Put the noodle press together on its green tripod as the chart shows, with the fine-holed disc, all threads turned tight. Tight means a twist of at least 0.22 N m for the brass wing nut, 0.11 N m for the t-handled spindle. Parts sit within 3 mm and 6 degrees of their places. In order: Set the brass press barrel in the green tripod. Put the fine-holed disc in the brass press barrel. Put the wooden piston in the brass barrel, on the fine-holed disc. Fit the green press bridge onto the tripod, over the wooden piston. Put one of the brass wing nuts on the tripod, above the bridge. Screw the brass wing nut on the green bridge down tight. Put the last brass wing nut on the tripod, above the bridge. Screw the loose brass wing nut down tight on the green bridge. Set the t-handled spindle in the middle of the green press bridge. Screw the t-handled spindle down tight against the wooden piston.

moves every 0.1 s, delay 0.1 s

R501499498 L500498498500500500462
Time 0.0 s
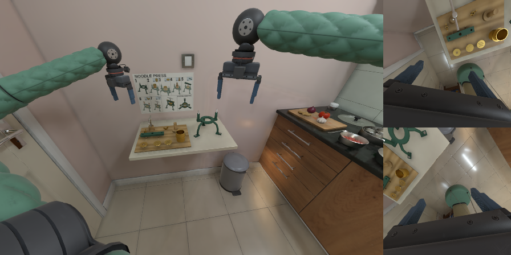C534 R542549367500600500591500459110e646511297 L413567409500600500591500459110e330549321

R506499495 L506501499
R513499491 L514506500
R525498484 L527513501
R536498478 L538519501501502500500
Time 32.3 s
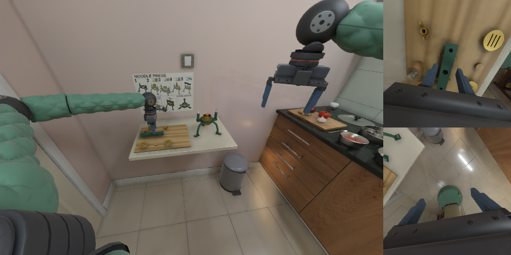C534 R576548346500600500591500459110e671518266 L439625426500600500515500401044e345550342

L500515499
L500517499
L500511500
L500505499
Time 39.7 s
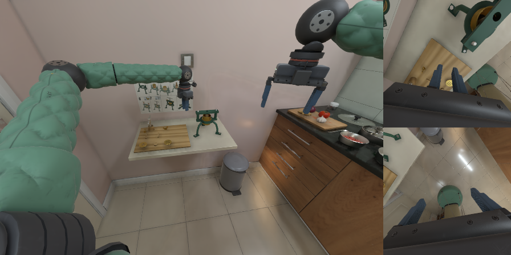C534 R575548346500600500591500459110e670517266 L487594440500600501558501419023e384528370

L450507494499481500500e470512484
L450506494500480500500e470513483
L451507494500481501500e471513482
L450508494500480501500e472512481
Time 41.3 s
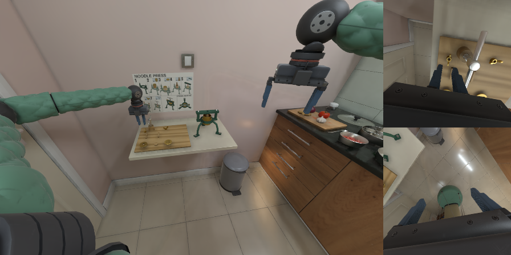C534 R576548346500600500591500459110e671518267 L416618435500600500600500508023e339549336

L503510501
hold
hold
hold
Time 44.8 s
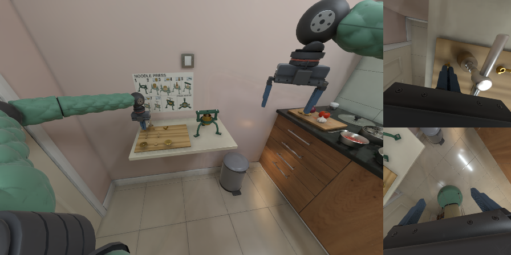C534 R576548346500600500591500459110e671518266 L417628436500600500599500510003e340551337

L508444499500508501500e507485507
L512445499500511500500e509485509
L521448500500513500500
L529457501500514500500
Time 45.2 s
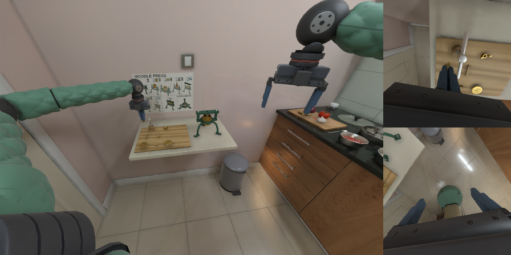C534 R576548346500600500591500459110e671518267 L420607437500600500600500499003e341546337

L541471502500514500500
L548484502500514500500
L554489502500515500500e534482532
L555489503500515500500e537480532
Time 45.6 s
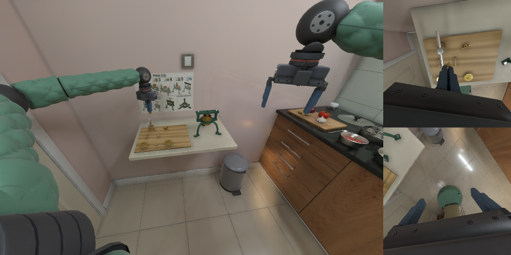C534 R576548346500600500591500459110e671518267 L433595438500600500598500482003e349540345

L555489503500514500500e539480531
L554489502500514500500
L554489502500515500500
L554489503500515499500
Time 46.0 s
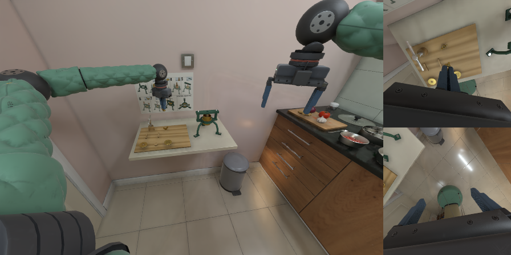C534 R576548346500600500591500459110e671518266 L458590439499600500591500459003e362532356

L555489503501514499500e544487527
L556489503501514500500e548486527
L554489502500515500500e548489525
L555490502500515500500e550492524
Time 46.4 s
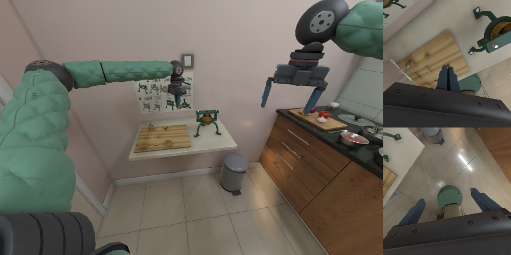C534 R576548346500600500591500459110e671517266 L478587441500600500582500442003e379526366

L554490502500514500500e551494523
L554491502500514500500e552496522
L555492503501515499500e553497520
L557494503501515499500e556499519
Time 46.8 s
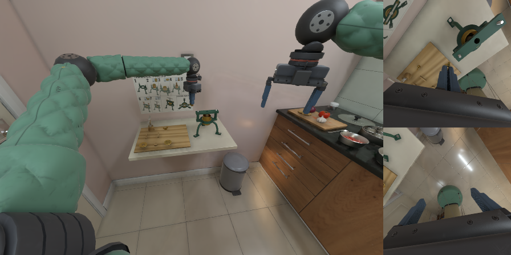C534 R575548346500600500591500459110e670517266 L501584442499600499568500427003e397522374

L556496502500514500500e557503518
L555499502500512500500e557504516
L552505502501509500500e556506514
L547510502501506500500e552510512
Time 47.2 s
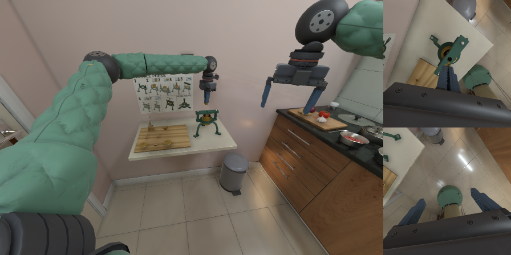C534 R575548346500600500591500459110e670517266 L527583444500600499549500413003e417521380

L532514501e539511509
L516514500500501499500
L504508499500501499500
hold
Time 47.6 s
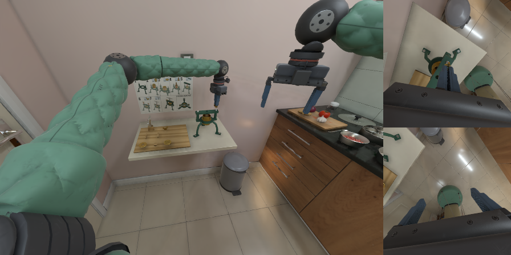C534 R575548346500600500591500459110e669517266 L541588445499600500544500410003e429523383

L499498499
hold
hold
hold
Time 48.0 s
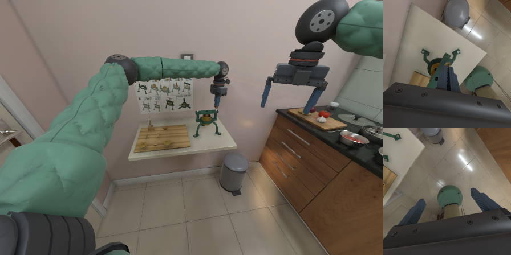C534 R575548346500600500591500459110e670517266 L541589445500600500544500410003e430524383

L499499500
hold
hold
hold
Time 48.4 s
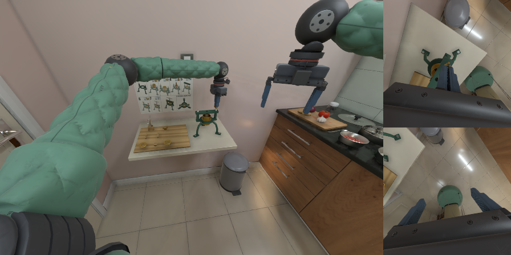C534 R575548346500600500591500459110e670517266 L541590445500600500544500410003e430524383

L499500498
L499501498
L499503499
L500503499
L500503499
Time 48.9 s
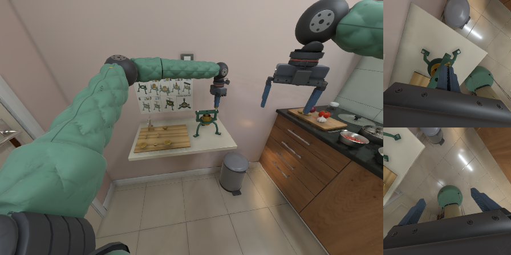C534 R575548346500600500591500459110e670517266 L541591445500600500544500410003e430525384

L500502498
L500502498
L499501499
L499500499
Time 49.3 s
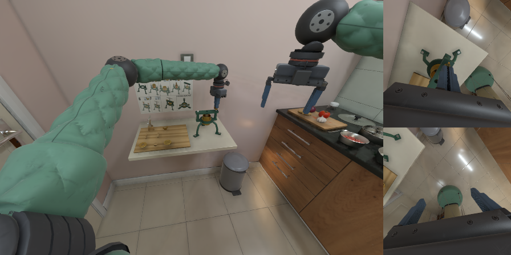C534 R575548346500600500591500459110e670517266 L541592445500600500544500410003e430525384

L499499499500504500500
L499499499500522500500e509508503
L499499499500543500500
L500499499500554500500e508513504
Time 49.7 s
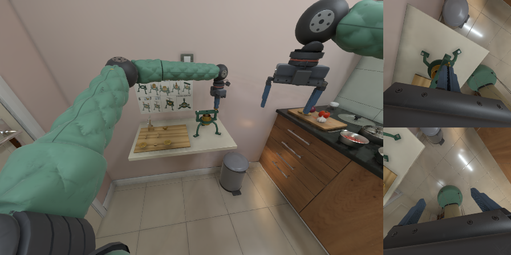C534 R575548346500600500591500459110e670517266 L541593445500600500539500408003e430526384

L500499499500556500500
L500499499501557500500e508512504
L499499498500552500500
L499499498500534500500
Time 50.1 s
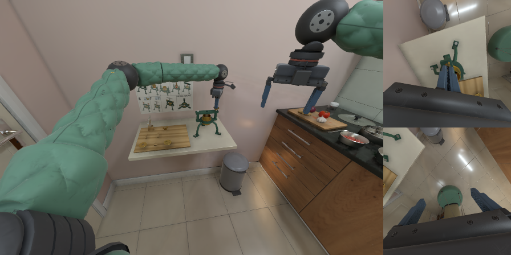C534 R575548346500600500591500459110e670517266 L541593445500600500455500411003e429530385

hold
L499499498500502500500
hold
L499499498500500500540
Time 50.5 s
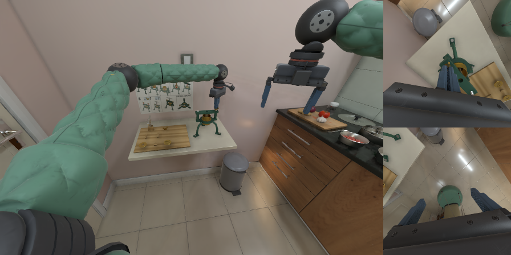C534 R575548346500600500591500459110e670517266 L541593445500600500430500428003e428531385

L499499498500500500540
L499499498500499500540
L500499499500499500522
hold
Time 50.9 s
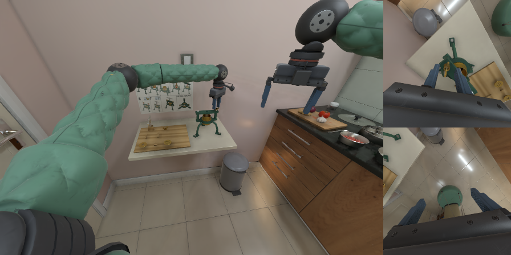C534 R575548346500600500591500459110e670517266 L541593445500600500430500428044e428531385

hold
L500498497
L501498488e506500501
L501498479
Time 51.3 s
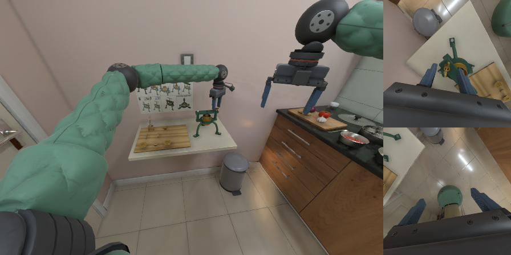C534 R575548346500600500591500459110e670517266 L541593445500600500431500428048e428531385

L500497476500497500500
L497498479500493500500
L492499484500492500500
L487499488499492500500
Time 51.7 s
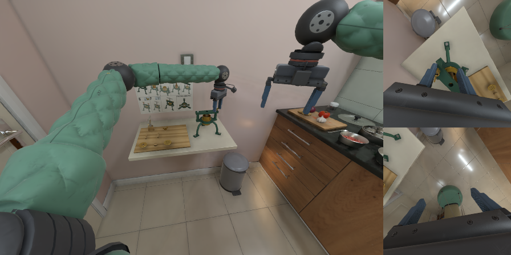C534 R575548346500600500591500459110e670517266 L541593437500600501434501425048e425530384

L483499496499491500500e493502499
L481498503500491500500
L483498509500492500500
L488498513500492501500
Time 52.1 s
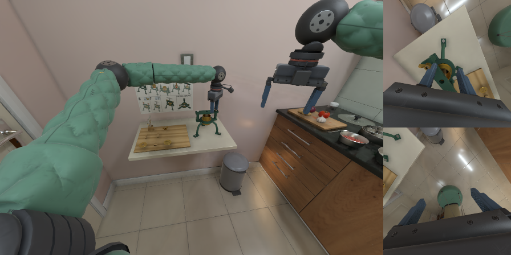C534 R575548346500600500591500459110e670517266 L536593435500600500443500418048e419529383

L496499516500491501500
L504499516500491500500
L511499512500492500500
L516498507501492500500e527501505
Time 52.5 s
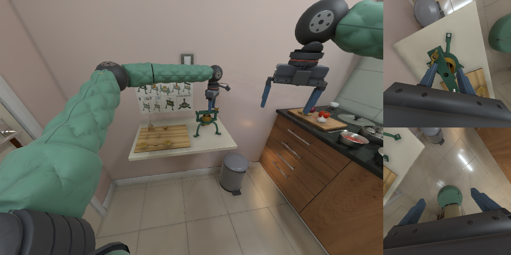C534 R575548346500600500591500459110e670517267 L533593441500600500454500411047e420530383

L522498499501492500500e528499504
L523498494501491500500
L522499487500491500500
L516499484500492500500
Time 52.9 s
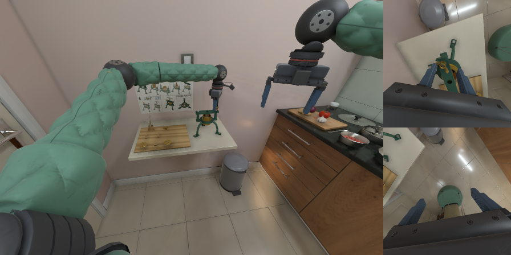C534 R575548346500600500591500459110e670517266 L540593443500600500465500406048e427529384

L508498482500492500500
L500498481500492500500
L492498483500492500500e495500499
L487498488500492500500e493500499
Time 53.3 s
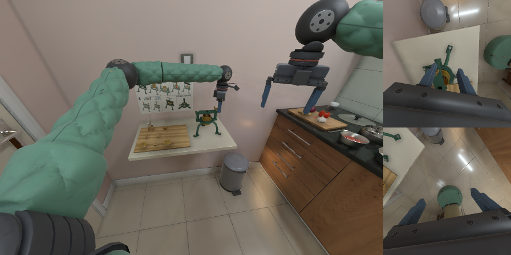C534 R575548346500600500591500459110e669517266 L544593436499600500477500403048e428528384

L482498495500492500500e491502499
L479499502500492500500e491505500
L482499507500491500500e497505501
L488499512500491500500
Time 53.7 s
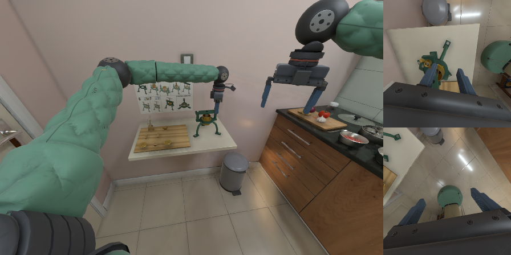C534 R575548346500600500591500459110e670517267 L538593434500600501488500401048e422527383

L497499515500491500500
L504499517500492500500
L512499514500492500500
L517498510500491500500
